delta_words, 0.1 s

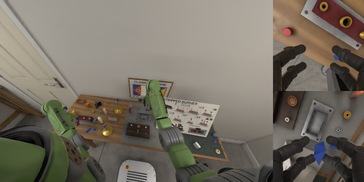R 98 669 414, -3 100 -1, -28 0 96, 28, tips 18 -23 147, 18 22 146, -18 13 144, -18 -13 144. L -512 729 292, 0 100 0, 93 0 37, 45, tips 18 31 147, 18 -31 147, -18 -31 147, -18 31 147. Base. Camera 833, 0 75 67, 100 0 0

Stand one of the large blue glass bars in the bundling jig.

R right 1 open 1t500499500i500500500m500493497r500507497 L right 1 open 1i500500500m500500500r500499500 B499504499
